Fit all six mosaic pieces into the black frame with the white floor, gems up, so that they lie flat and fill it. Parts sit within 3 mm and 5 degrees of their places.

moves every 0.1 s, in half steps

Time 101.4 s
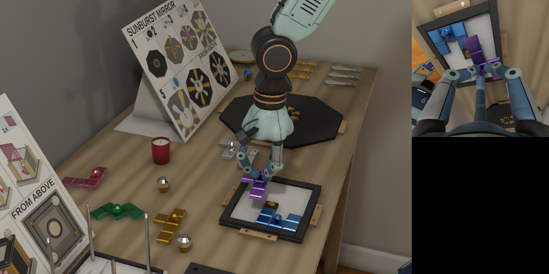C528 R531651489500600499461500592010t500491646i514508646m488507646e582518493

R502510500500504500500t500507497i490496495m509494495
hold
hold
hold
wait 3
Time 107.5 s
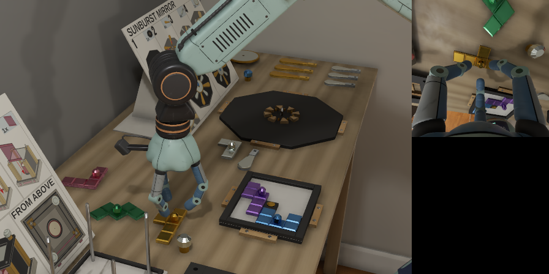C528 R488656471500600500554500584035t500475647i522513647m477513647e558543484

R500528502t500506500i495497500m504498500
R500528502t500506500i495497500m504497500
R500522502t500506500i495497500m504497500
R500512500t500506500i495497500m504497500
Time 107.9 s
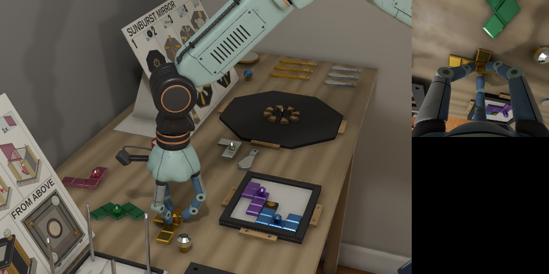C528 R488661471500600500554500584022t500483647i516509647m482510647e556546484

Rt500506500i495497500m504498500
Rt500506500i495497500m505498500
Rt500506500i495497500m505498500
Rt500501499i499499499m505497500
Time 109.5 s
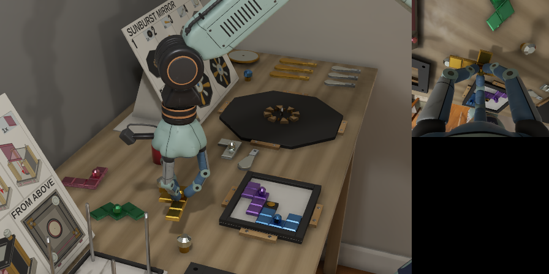C528 R491648471500600500539500592011t500489647i511507647m487508646e561538485

R541478507500442500500
R543484506500436498500t500509496i489493494m510495495
R541490507502434498500t500510495i488492493m512494494
R539494507502434500500t500511495i487491492m513493493
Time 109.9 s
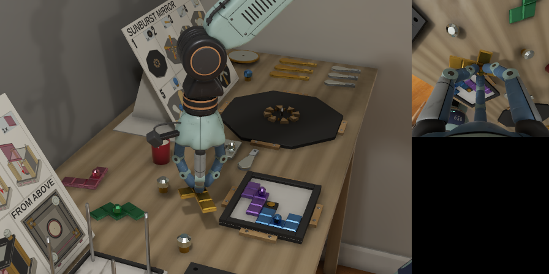C528 R501645473500600500492500600011t500489647i512507647m487508646e567530486

R539494507500432500500t500511494i486491491m514492492
R537496507500432498500
R535498505500434498500
R533498506500432498500
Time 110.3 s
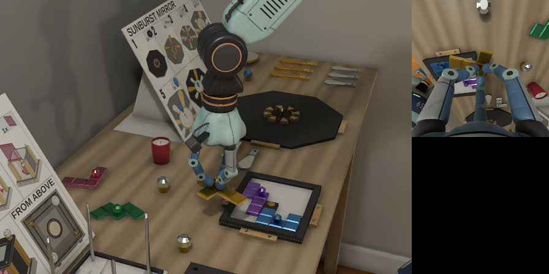C528 R509644474500600500444500583010t500489646i511506647m487508646e573525487

R535500505502434498500
R533500506502434500500
R533500506500434500500
R535498505500434498500
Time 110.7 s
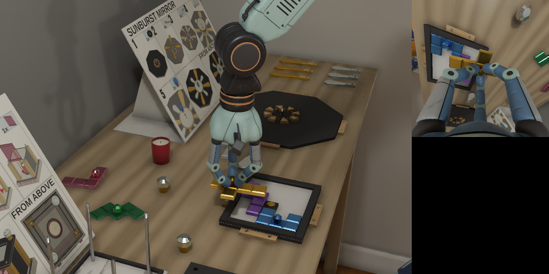C528 R516644475500600500411500545010t500489646i511506647m487508646e577522487

R535500505500434498500
R535500505500432498500
R535500507500432500500
R537502507500434500500
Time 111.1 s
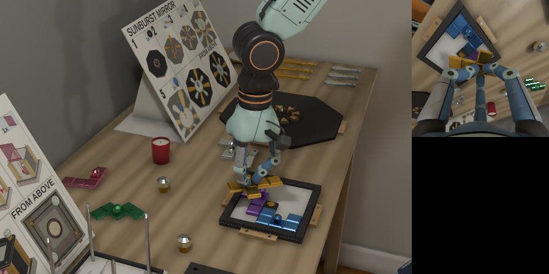C528 R524644477500600500400500495010t500489646i511506647m487508646e581518488

R537502505502434498500
R539504505502432498500
R539506507500434500500
R541510509500436500500
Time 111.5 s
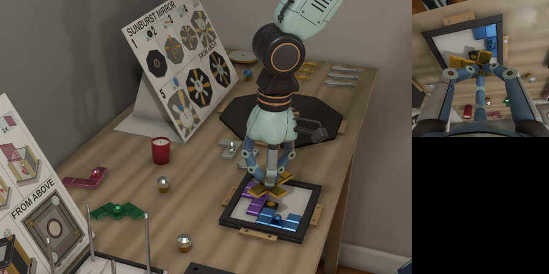C528 R533646478500600500415500447010t500489646i511506647m487508646e585515489

R541512507500440500500
R537518505500448498500
R529522504500460498500
R519522504500476500500
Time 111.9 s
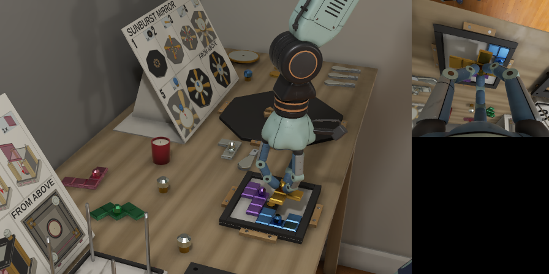C528 R540650479500600500439500421010t500489646i511506647m487508646e587515489

R510518501500488500500
R504510499
hold
hold
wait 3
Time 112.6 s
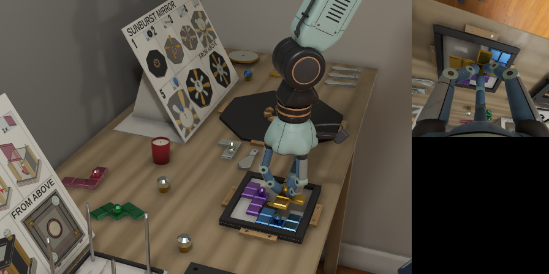C528 R541652479500600500441500419010t500489646i511506647m487508646e585515489

hold
R500510502
R500520502
R500522502
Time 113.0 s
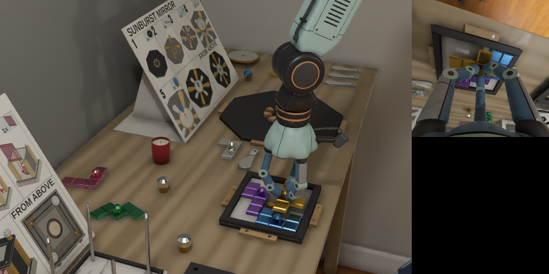C528 R541655480501600500441500419010t500489646i511506647m487508646e584516489

R500520500498500498500
R500516500
R500512500
R500512500
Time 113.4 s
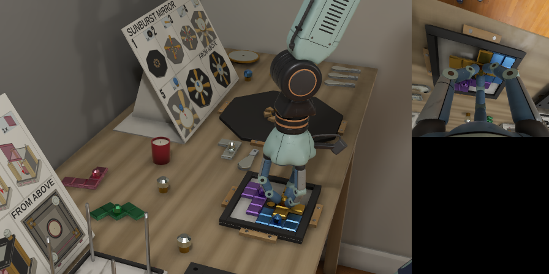C528 R541658480501600499441500419010t500489646i511506647m487508646e580519489

R500510500
R500508500
R500506500
R500504500
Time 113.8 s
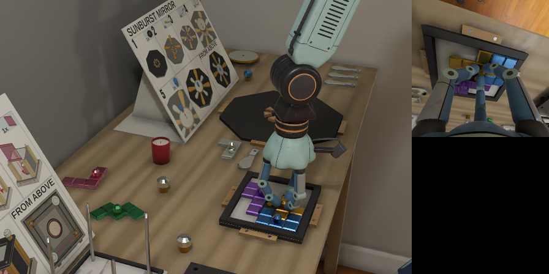C528 R541660480501600499441500419010t500489646i511506647m487508646e579520489

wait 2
Rt500505497i493495496m507496496
R500500500t500499500i499500500m501500500
Rt500498500i502501500m498501500
Rt500496500i503502500m497502500
Rt500493500i505503500m495503500
Rm495503500
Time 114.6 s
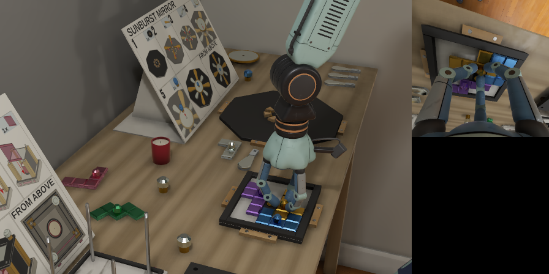C528 R541660480501600499441500419019t500484647i515508647m484510646e579520489

R500498500t500494500i505503500m496502500
R500486500t500491500i508505500m494503500
R500472502500498500500m495503500
R499456506500496502500
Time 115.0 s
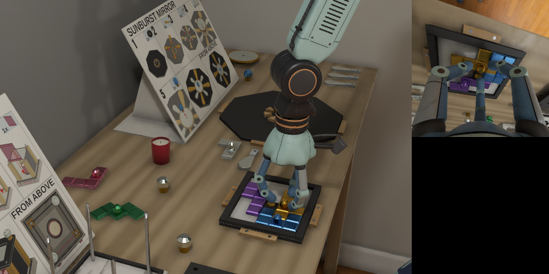C528 R541657480501600499442500419036t500474647i522513647m478513646e581518489

R497444510499492506500
R495446521499486520500
R490452534498482533500
R485460550503476536500
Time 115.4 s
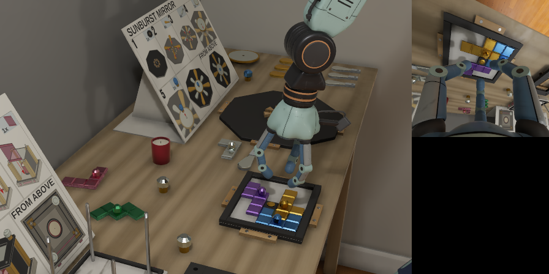C528 R539645484487599497450491414040t500472647i524514647m476514646e594510493

R477464568510470533500
R470474579519464522500
R465484589524458513500
R462494596527454506500
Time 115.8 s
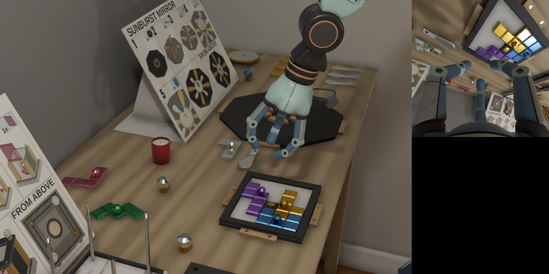C528 R533639501469595502478495403040t500472647i524514647m476514646e600508497

R462498594527456503500
R462502596528456500500
R464508594526458497500
R469514585519462487500
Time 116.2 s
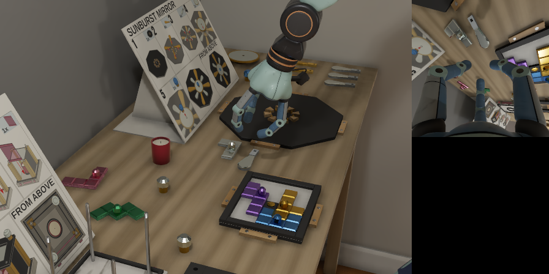C528 R525640521467594509511513401040t500472647i524514647m476514646e594510502

R470520579511466478500
R473528566502472467500
R475536556494476458500
R483544539491480465500
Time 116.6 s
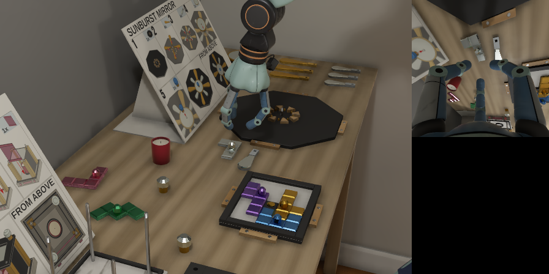C528 R519645535488599505536509407040t500472647i524514647m476514646e581519510

R489546526493484475500
R494538513496492486500
R497528504
R500514500
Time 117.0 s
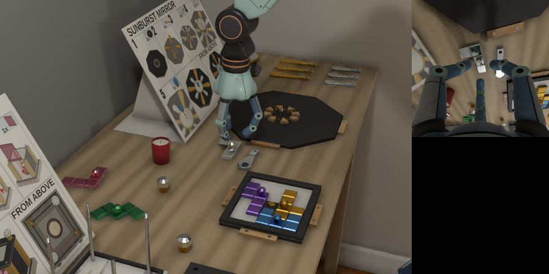C528 R518654539501600500543500410040t500472647i524514647m476514646e572528515

R500504500500498502500
R500500500
hold
hold
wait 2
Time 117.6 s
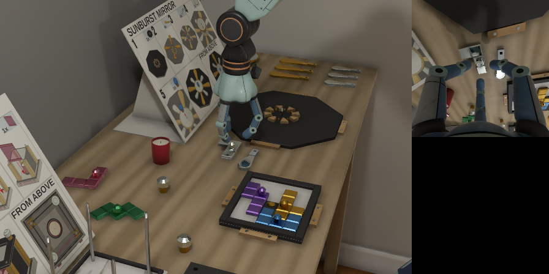C528 R518654539500600500544500410040t500472647i524514647m476514646e572528515

R498512502500502500500t500505500i495497500m504498500
R498524502500504500500
R498530502500504500500t500505500i495497500m504498500
R498530502t500505500i495497500m504497500
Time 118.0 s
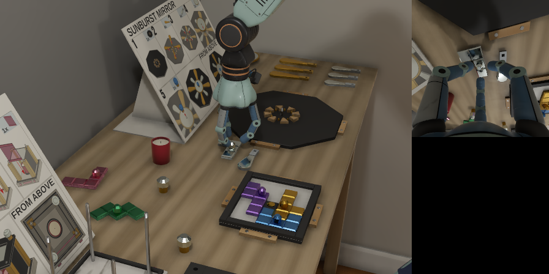C528 R518658539500600500542500409031t500477647i520512647m479512646e570530516

R498522500500502500500t500505500i495497500m504497500
R500512500t500505500i495497500m504497500
Rt500505500i495497500m504498500
Rt500505500i495497499m504498500
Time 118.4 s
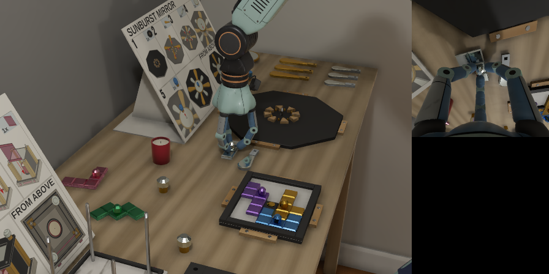C528 R518662539500600500541500409019t500483647i514508647m484509647e568532517

Rt500505500i495497499m504498500
Rt500505500i497498500m504498500
Rt500500499i500499500m502499500
Rt500505497i494496496m505497497
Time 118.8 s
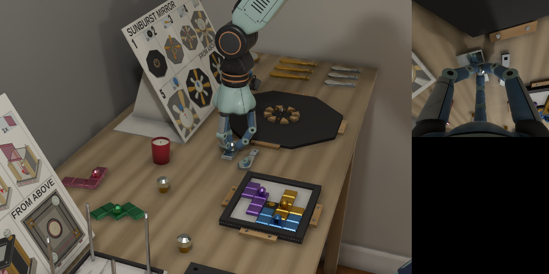C528 R518662539500600500541500409013t500486648i512507648m486508647e568532517

Rt500509495i489493493m510494494
Ri489494494
R500498500
R500486500
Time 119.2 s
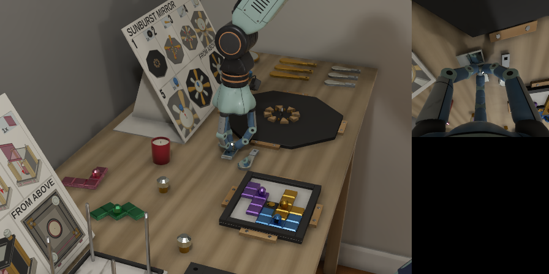C528 R518662539500600500541500409011t500487646i511507646m487507646e568532517

R500474498500502500500i491494495
R501464494500512500500
R500458488500526500500
R501456476500542500500
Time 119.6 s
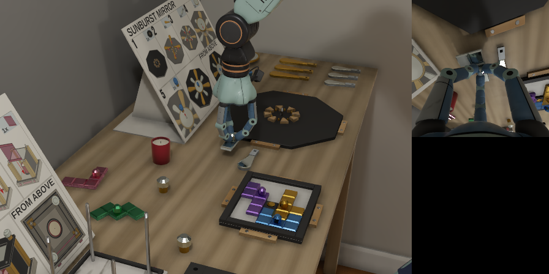C528 R518654538500600500532500405011t500487646i511506646m487507646e572528515

R501458466500556500500i490494494
R502466457498566500500t500509496i488493494m511494494
R502476455498568500500t500510495i487492492m512493493
R502482455498570500500t500511495m513493493
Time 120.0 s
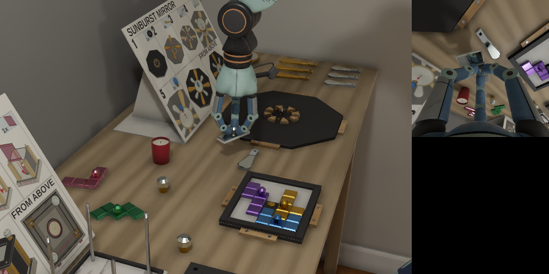C528 R518647529499600500486500401011t500487646i511506646m488507646e576523509

R500488454498570500500i487492492
R500492456500568500500
R502494457500568498500
R503496459498570500500
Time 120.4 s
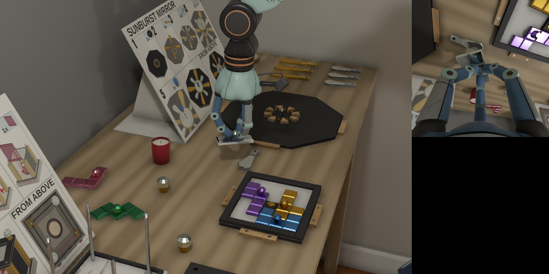C528 R518645520500600501439501421010t500488646i511506646m488507646e578521505

R500496458498572500500
R501498460498570500500
R503500459498568500500
R503500459498570500500
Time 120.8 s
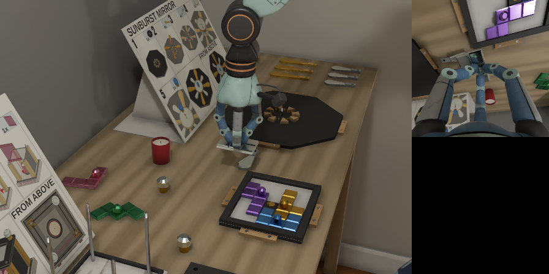C528 R519644511500600500407500464010t500488646i511506646m488507646e579520501

R502500457500570500500
R500500458500570500500
R500500458498570500500
R502500457498570500500
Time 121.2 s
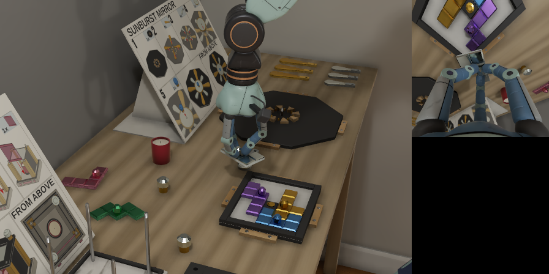C528 R519644501500600500401500516010t500488646i511506646m488507646e579519498

R502500455498568500500
R502502453498570500500
R504506451498568500500
R503510449500568500500
